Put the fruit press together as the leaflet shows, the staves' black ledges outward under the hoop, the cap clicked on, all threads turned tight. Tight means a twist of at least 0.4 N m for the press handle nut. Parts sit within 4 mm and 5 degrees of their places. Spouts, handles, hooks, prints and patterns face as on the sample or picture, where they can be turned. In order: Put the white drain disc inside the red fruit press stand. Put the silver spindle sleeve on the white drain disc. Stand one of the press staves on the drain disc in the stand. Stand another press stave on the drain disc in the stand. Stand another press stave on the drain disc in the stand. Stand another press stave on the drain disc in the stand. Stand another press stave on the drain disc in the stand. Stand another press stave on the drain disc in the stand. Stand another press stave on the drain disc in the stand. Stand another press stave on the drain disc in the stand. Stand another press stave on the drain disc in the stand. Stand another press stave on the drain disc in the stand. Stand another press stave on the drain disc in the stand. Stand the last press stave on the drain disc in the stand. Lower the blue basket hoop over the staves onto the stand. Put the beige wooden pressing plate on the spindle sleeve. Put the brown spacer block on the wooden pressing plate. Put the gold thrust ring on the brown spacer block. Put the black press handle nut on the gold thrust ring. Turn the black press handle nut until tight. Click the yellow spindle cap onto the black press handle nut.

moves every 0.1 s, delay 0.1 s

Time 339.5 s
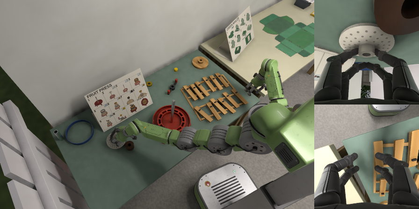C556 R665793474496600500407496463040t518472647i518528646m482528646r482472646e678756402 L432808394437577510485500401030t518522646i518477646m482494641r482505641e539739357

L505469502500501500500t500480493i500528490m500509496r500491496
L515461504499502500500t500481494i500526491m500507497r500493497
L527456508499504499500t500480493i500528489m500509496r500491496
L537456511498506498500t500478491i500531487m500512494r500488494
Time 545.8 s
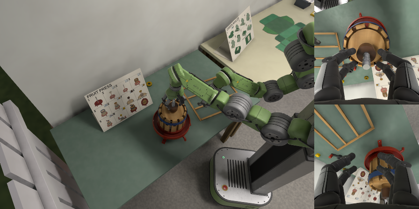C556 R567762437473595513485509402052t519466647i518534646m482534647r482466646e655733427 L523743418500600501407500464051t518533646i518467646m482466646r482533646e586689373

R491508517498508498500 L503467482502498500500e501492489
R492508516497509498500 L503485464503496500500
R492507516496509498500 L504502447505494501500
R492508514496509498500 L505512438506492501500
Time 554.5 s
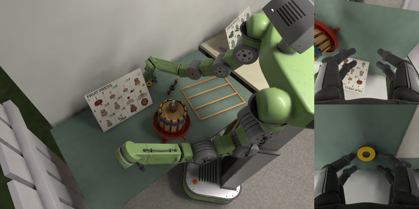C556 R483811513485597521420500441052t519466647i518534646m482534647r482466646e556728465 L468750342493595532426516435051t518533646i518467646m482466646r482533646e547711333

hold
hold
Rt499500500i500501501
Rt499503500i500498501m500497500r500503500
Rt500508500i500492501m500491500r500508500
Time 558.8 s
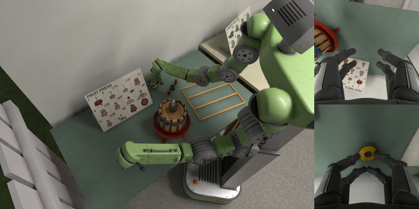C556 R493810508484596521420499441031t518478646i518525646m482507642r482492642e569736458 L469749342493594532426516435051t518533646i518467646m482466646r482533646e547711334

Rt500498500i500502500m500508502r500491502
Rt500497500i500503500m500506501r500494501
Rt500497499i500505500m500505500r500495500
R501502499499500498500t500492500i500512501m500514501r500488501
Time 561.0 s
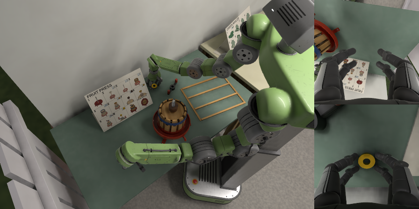C556 R495813504500600500420500441037t518474646i518527646m482526646r482474646e558728466 L468750342493595532426516435051t518533646i518467646m482466646r482533646e547711333

Rt500498501m500502501r500498501
Rt500496501i500504501m500505501
Rt500497500i500503501r500496500
Rt500502500i500499501m500498500r500502500
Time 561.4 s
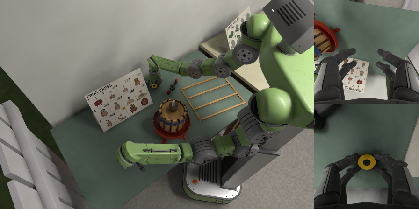C556 R495813504500600501420500441036t518474646i518526646m482525646r482475646e558728466 L469749342493594532426516435051t518533646i518467646m482466646r482533646e547711333

R501503499t500504500i500496500m500496500r500504500
hold
R501504500t500505500i500496500m500496500r500504500
Ri500496500m500496500r500504500
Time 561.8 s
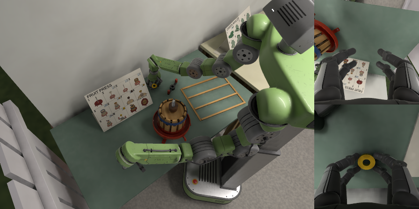C556 R495813504500600500420500441030t518477646i518523646m482522646r482478646e558728466 L469750342493594532426516435051t518533646i518467646m482466646r482533646e547711333

Rt500505500i500496500m500496500r500504500
Rt500505500i500496500m500501500r500504500
Rt500501500i500500501m500499500r500501500
R501502499t500504498i500494498m500493498r500506498
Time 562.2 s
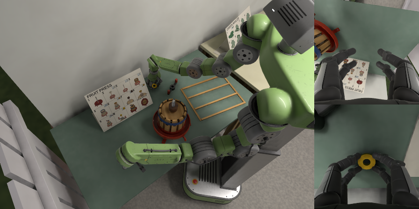C556 R495813505500600501420500441025t519480647i518521647m482521647r482480647e558728466 L469749342492594532426516435051t518533646i518467646m482466646r482533646e547711334

R501494499t500509497i500487496m500485496r500512496
R501485499t500511496i500483494m500482494r500516494
R501480500500500500500m500486494
R502483500i500487495m500488495
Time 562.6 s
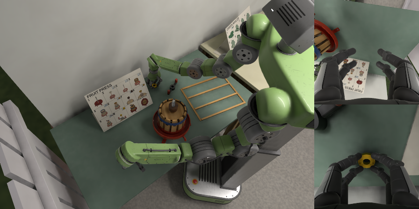C556 R495809504500600500420500441020t519482646i518518646m482516646r482484646e560729465 L468750342493595532426516435051t518533646i518467646m482466646r482533646e547711333

R501489500
hold
hold
hold
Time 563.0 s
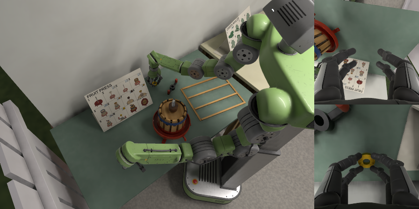C556 R495805504500600500420500441020t519482646i518518646m482516646r482484646e560728465 L469749342493594532426516435051t518533646i518467646m482466646r482533646e547711333

R506494494501502497500
R513487487502503494500
R521479477504504490500
R527471468506506487500
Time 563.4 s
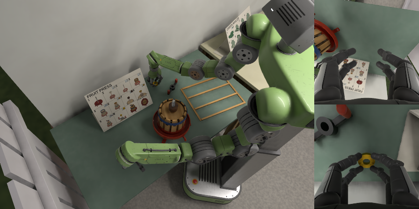C556 R500800499509600503418509444020t519482646i518518646m482516646r482484646e563729461 L468750342493595532426516435051t518533646i518467646m482466646r482533646e547711333

R524465459506508489500
R515463453505510494500
R504464449502510501500
R495466447500510507500
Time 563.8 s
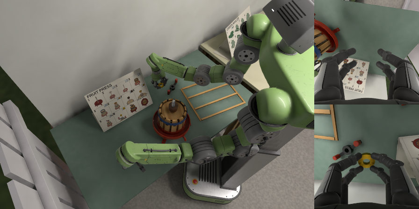C556 R507786483518598509413520455020t519482646i518518646m482516646r482484646e569729450 L469749342493595532426516435051t518533646i518467646m482466646r482533646e547711333

R488468447498509511500e510492482 Le498498500
R483469446497507513500
R482471445497503511500
R484473444497500508500
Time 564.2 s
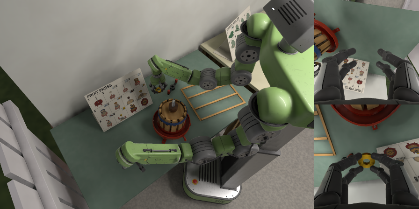C556 R500771460502600506406504465020t519482646i518518646m482516646r482484646e573728442 L469749342493595532426516435051t518533646i518467646m482466646r482533646e547711333

R485474443497497506500
R485474443497493504500
R487476442498490501500
R488476442499488499500
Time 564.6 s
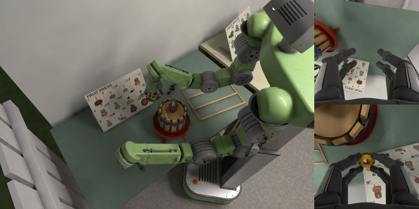C556 R492759432494600503410496456020t519482646i518518646m482516646r482484646e568724435 L468750342493595532426516435051t518533646i518467646m482466646r482533646e547711334

R489478443499486498500
R490479446498485497500
R493482453498487497500
R495485462499489498500
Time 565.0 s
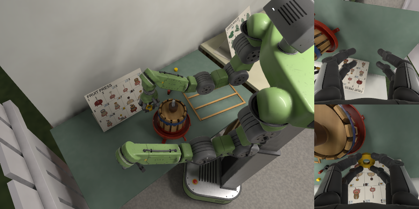C556 R487750408499600501421499439020t519482646i518518646m482516646r482484646e559714426 L468750342493594532426516435051t518533646i518467646m482466646r482533646e547711334

R496490474499492499500
R498494484499495499500
R500497493
hold
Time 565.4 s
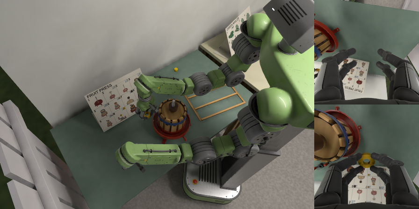C556 R486746400501600500426501433020t519482646i518518646m482516646r482484646e555710422 L468750342493594532426516435051t518533646i518467646m482466646r482533646e547711334

hold
hold
hold
hold
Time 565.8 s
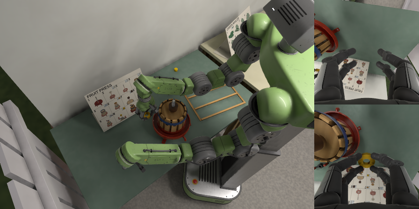C556 R486746400500600500426500433020t519482646i518518646m482516646r482484646e555710422 L468750342493594532426516435051t518533646i518467646m482466646r482533646e547711333

R502501502
hold
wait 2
R501498500 L501498501
R501491500i501487495m501489495r501513495e498487499 L501491501e498488500
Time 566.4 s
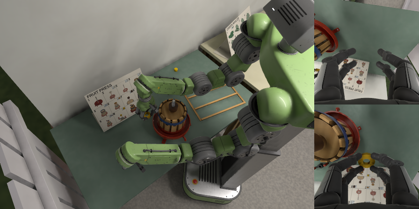C556 R486746400500600500426500433020t519482646i518518646m482516646r482484646e555710422 L468750342493594532426516435051t518533646i518467646m482466646r482533646e547711333

R501483501e498479500 L501483501e498480500
R502479501e498475500 L502479501e498476500
R502480501i501487495m501489495r501513495e498476500 L502480501e498477500
R501485501i501487495m501489495r501513495e498480500 L502485501e498480500
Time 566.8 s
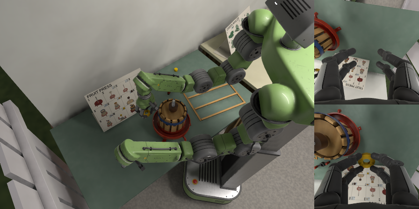C556 R486739400500600500426500433020t519482646i518518646m482516646r482484646e555702422 L468742342493594532426516435051t518533646i518467646m482466646r482533646e547703334

R501493501i501487495m501489495r501513495 L501493501
Ri501487495m501489495r501513495
Ri501487495m501489495r501513495
Rt499510496i501487495m501489495r501513495
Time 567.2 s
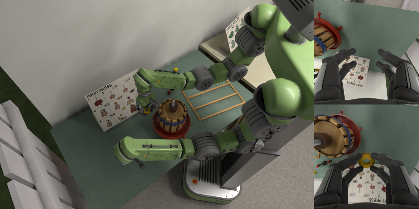C556 R486736400500600500426500433020t519482646i518518646m482516645r482484646e555700422 L468739342493594532426516435051t518533646i518467646m482466646r482533646e547701334

Ri501487495m501489496r501513495
Ri501486495m501489496r501512495 B500500499
Ri501486494m501488495r501512495 B495496491
Ri501486494m501488495r501512495 B487490475
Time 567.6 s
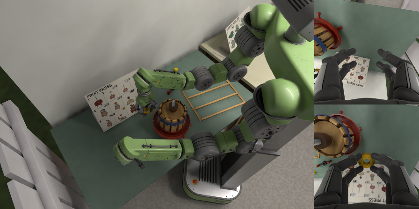C556 R486736401501600500425500433020t519482646i518518646m482516646r482484646e556700423 L468739343493594532425516435051t518533646i518467646m482466646r482533646e547701335

Rt499509497i501486495m501488495r501512495 B477484457
Ri501486495m502488495r502512495 B470480445
Ri502486495m502488495r502512495 B467478440
Ri502486495m502488495r502512495 B469479443
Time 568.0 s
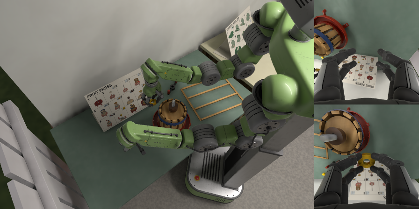C556 R504736427500600500416500446020t519482646i518518645m482516646r482484646e577700438 L477739373498594533416516448051t518533646i518467646m482466646r482533646e554701352

Ri502486495m502488495r502512495 B475483453
Ri502486495m502488495r502512495 B484489470
Ri502486495m502488495r502512495 B494496488
Ri502486495m502488495r502512495
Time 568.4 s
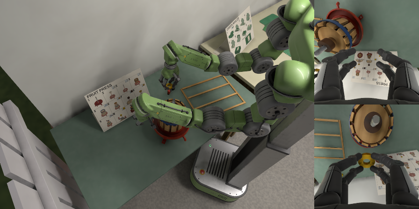C556 R519735443500600499411499454020t519482646i518518645m482516646r482484646e589700445 L487738391500595532412515456051t518533646i518467646m482466646r482533646e558701362

Ri502486495m502488495r502512495
Ri502486495m502488495r502512495
Ri502486495m502488495r502512495
Ri502486495m502488495r502512495
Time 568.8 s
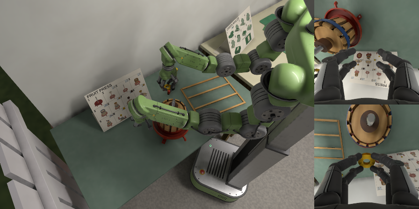C556 R514736441501600500411501454020t519482646i518518645m482516646r482484646e589700445 L483740389501594533412517456051t518533646i518467646m482466646r482533646e558701361

Ri502486495m502488495r502512495
Ri502486495m502488495r502512495
Ri502486495m502488495r502512495
Ri502486495m502488495r502512495
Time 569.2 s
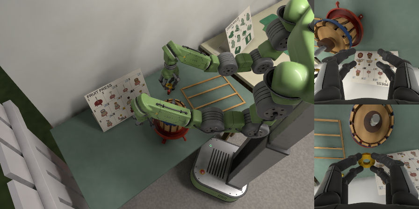C556 R517735442500600500411500454020t519482646i518518645m482516646r482484646e589700445 L485738390501595533412516456051t518533646i518467646m482466646r482533646e558701362

R500501498i502486495m502488495r502512495
R505499491500501500500i502486495m502488495r502512495
R509497482500503500500i502486495m502488495r502512495e504491492 Le498498500
R512495469500504501500i502486495m502488495r502512495
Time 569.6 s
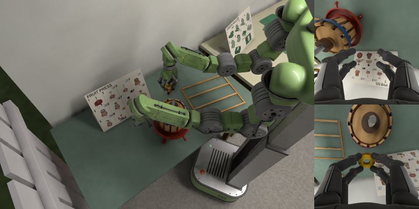C556 R517735439501600500411501455020t519482646i518518645m482516646r482484646e590699443 L484739390501594533412516456051t518533646i518467646m482466646r482533646e559701362

R513495460500505501500i502486495m502488495r502512495
R512497460500505500500i502486495m502488495r502512495
R509498467500504499500i502486495m502488495r502512495
R506503478500503500500i502486495m502488495r502512495
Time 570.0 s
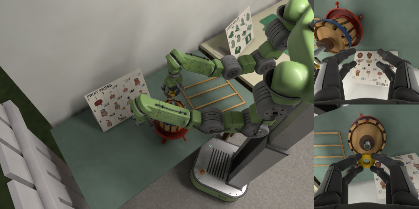C556 R522733421500600500408500462020t519482646i518518645m482516646r482484646e592698437 L485739389501594533412516456051t518533646i518467646m482466646r482533646e558701362

R504506489i502486495m502488495r502512495
R503505497499501500500i502486495m502488495r502512495
Ri502486495m502488495r502512495
Ri502486495m502488495r502512495
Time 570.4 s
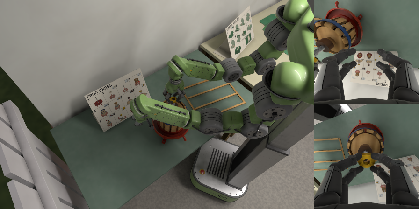C556 R522735418500600500407500464020t519482646i518518645m482516646r482484646e593700436 L484739390501594533412516456051t518533646i518467646m482466646r482533646e558701362

Ri502486495m502488495r502512495
Ri502486495m502488495r502512495
R502500500503500501500i502486495m502488495r502512495
R503499500505500502500i502486495m502488495r502512495
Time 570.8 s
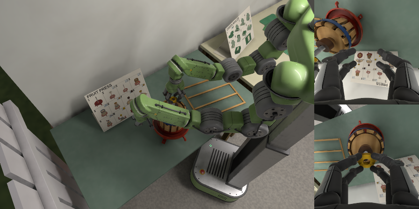C556 R522735418500600501407500464020t519482646i518518645m482516646r482484646e593700435 L484739390501594533412516456051t518533646i518467646m482466646r482533646e558701362

R503499500506500503500i502486495m502488495r502512495
R503499500507500504500i502486495m502488495r502512495e505493495 Le498498500
R503499499507500503500i502486495m502488495r502512495
R503500500506500503500i502486495m502488495r502512495
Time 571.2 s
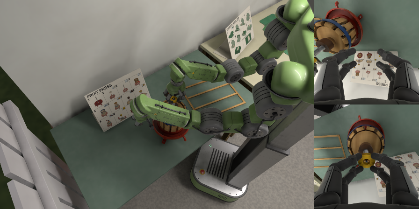C556 R523734418496599510407500464020t519482646i518518645m482516646r482484646e595699433 L484739390501594533412516456051t518533646i518467646m482466646r482533646e558701362

R502504500504500502500i502486495m502488495r502512495
R502507500502500501500i502486495m502488495r502512495
R501510500i502486495m502488495r502512495
R501514501i502486495m502488495r502512495
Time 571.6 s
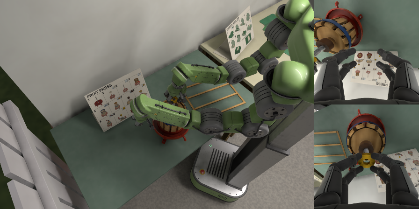C556 R523736418494599516407500464020t519482646i518518645m482516646r482484646e596701432 L484739390501594533412516456051t518533646i518467646m482466646r482533646e558701362

R501521501i502486495m502488495r502512495e502506501 Le498498500
R502527500i502486495m502488495r502512495
R502524500i502486495m502488495r502512495
R502517500i502486495m502488495r502512495
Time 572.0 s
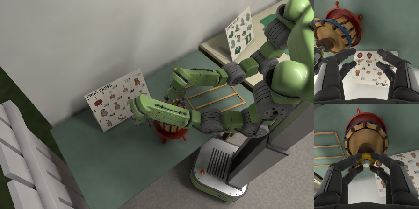C556 R523746418494599516407500464020t519482646i518518645m482516646r482484646e598706433 L484739390501594533412516456051t518533646i518467646m482466646r482533646e558701362

R501509501i502486495m502488495r502512495
R501503501i502486495m502488495r502512495
Ri502486495m502488495r502512495
Ri502486495m502488495r502512495
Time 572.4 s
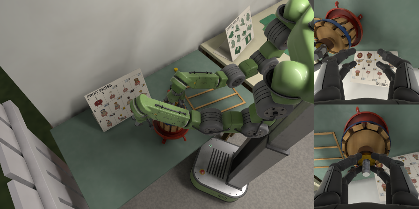C556 R523749418494599516407500464020t519482646i518518645m482516646r482484646e598708433 L484739390501594533412516456051t518533646i518467646m482466646r482533646e558701362

Ri502486495m502488495r502512495
Rt499509497i502487495m502489496r502512496
Rt500504499i501494498m501495498r501506498
R501502500t500499500i500500501m500501500r500499500
Ri500501500
Rt500498500i500501500m500502500r500498500
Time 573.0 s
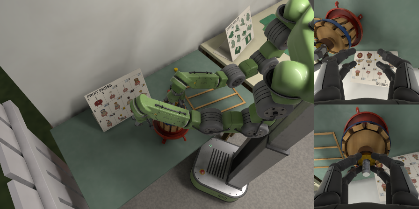C556 R523749418494599516407500464022t519481646i518519646m482517646r482483646e598708433 L484739390501594533412516456051t518533646i518467646m482466646r482533646e558701362

R502501501t500498500i500502500m500503500r500497500
Rt500497500i500503500m500504500r500496500
Rt500494500i500507500m500508500r500492500
hold
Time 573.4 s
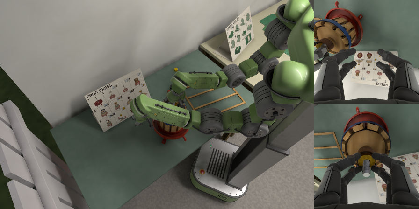C556 R523749418494599516407500464030t519477646i518523646m482521646r482478646e598708433 L484739390501594533412516456051t518533646i518467646m482466646r482533646e558701362

R501495500m500506501r500495501
R501486500t500498501r500497501
R501474502i500501501
R501465504500502501500
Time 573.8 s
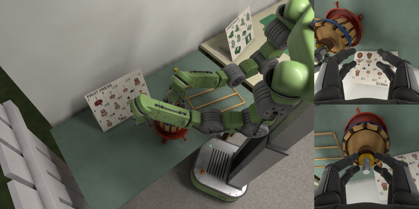C556 R523743418493599516407500464038t519473647i518527646m482527647r482473647e597704433 L484739390501594533412516456051t518533646i518467646m482466646r482533646e558701362

R501477519499513506500
R499503540498528512500e513512517
R499524553497532515500e520527522 Le498497500
R500532555497525514500
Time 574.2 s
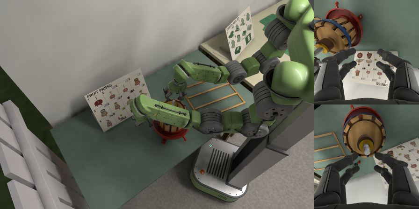C556 R522739429486598516401487490039t519473647i518527647m482527647r482473647e603709439 L484739389501594533412516456051t518533646i518467646m482466646r482533646e558701362

R502536552499510510500
R503539549501494505500
R504543546502483501500
R505544545503478499500
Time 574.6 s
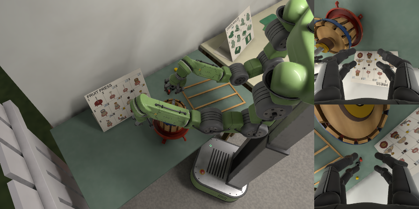C556 R523755452476596516403476497039t519473647i518527647m482527647r482473647e612721447 L485739390501594533412516456051t518533646i518467646m482466646r482533646e558701362

R506543546502482497500
R506542547499491496500
R506540549495504494500
R506538550493515492500
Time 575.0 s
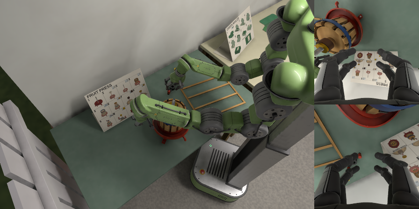C556 R525774472478597510404481479039t519473647i518527647m482527647r482473647e613725453 L485739390501594533412516456051t518533646i518467646m482466646r482533646e558701362

R505536549492522491500
R505534548492526491500
R505531542494524492500
R504528533496519493500
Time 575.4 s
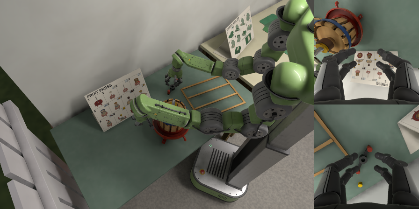C556 R528791495495600502402495518039t519473647i518527647m482527647r482473647e602722464 L484739390501594533412516456051t518533646i518467646m482466646r482533646e558701362

R503523520498512496500
R502518508500506498500
R502512501
hold
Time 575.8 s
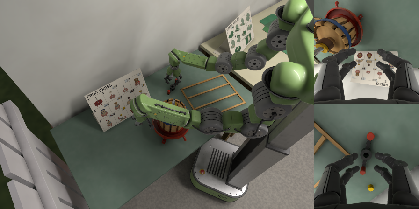C556 R529798500500600500404501530039t519473647i518527647m482527647r482473647e597720468 L484739390501595533412516456051t518533646i518467646m482466646r482533646e558701362

R501501500
hold
Rt500502500i500499500m500499500r500501500
R501506500t500503499i500496499m500497499r500504499
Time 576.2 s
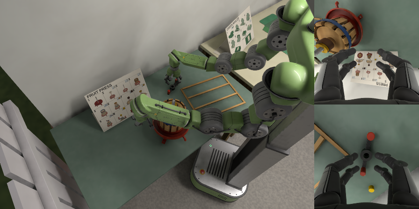C556 R529799500500600500404500529038t519473647i518527647m482527647r482473647e597720468 L485739390501594533412516456051t518533646i518467646m482466646r482533646e558701362

R501514500t500507498i500490498m500491498r500510498
R501519500t500503499i500497499m500497499r500503499
R500521500t500506498i500493498m500492498r500507498e493494503
R501520500t500498501i500503501m500503501r500496501
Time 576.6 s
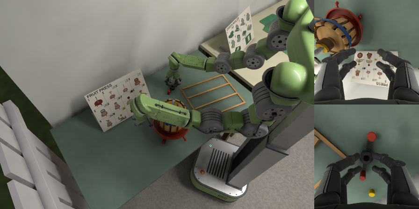C556 R529806500500600500404500529026t519479645i518521645m482521645r482480645e595720469 L485739390501594533412516456051t518533646i518467646m482466646r482533646e558701362

R501516500
R501511499
hold
hold
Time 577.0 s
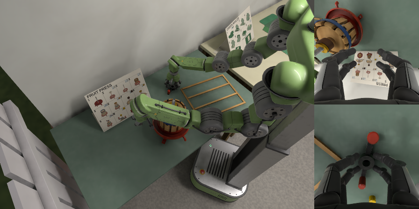C556 R529811500500600500404500529031t519476647i518523646m482524646r482476646e594719470 L484739390501594533412516456051t518533646i518467646m482466646r482533646e558701362

Rt500501500i500499500
R501502501t500505500i500495500m500496500r500504500
hold
Rt500505500i500495500m500496500r500504500
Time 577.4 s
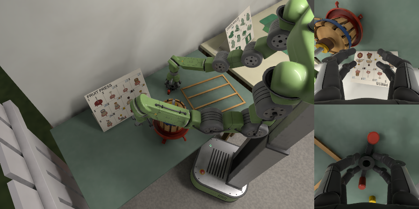C556 R529811500500600500404500529023t519481647i518520647m482521646r482479646e594719470 L485739390501594533412516456051t518533646i518467646m482466646r482533646e558701362

R500501500t500505500i500495500m500496500r500504500
Rt499500500i500495500m500496500r500504500
Ri500501500m500496500r500504500
Rt500506498i500493497m500495498r500506498
R501499500t500515494i500482492m500484493r500517493
